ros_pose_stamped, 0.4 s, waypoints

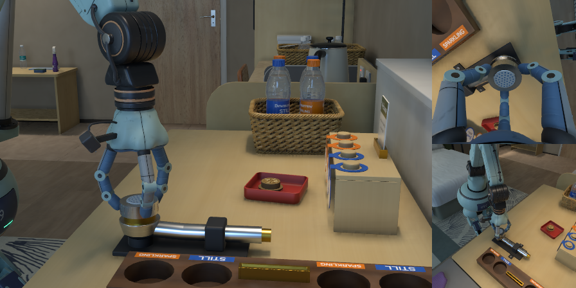R 465 -149 876, 0 -1 -100, -67 74 -1, 51, tips 0 -33 145, 30 18 146, -27 17 146. Base. Camera 857 -861 1179, -34 91 -25, 94 35 -1
pose: {position: {x: 0.4650, y: -0.1487, z: 0.8758}, orientation: {x: -0.361, y: 0.932, z: -0.005, w: 0.000}}
gripper: {position: 0.0506}
thumb: {thumb_x: 0.0000, thumb_y: -0.0325, thumb_z: 0.1453}
index: {index_x: 0.0299, index_y: 0.0183, index_z: 0.1456}
middle: {middle_x: -0.0274, middle_y: 0.0172, middle_z: 0.1458}
base: {forward: 0.0000, left: 0.0000, turn_left: 0.000}

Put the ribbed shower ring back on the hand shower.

pose: {position: {x: 0.4644, y: -0.1503, z: 0.8736}, orientation: {x: 0.065, y: 0.998, z: -0.003, w: 0.002}}
gripper: {position: 0.0360}
thumb: {thumb_x: 0.0000, thumb_y: 0.0046, thumb_z: 0.1252}
index: {index_x: -0.0159, index_y: -0.0090, index_z: 0.1117}
middle: {middle_x: 0.0168, middle_y: -0.0099, middle_z: 0.1105}
base: {forward: -0.0002, left: 0.0000, turn_left: 0.000}
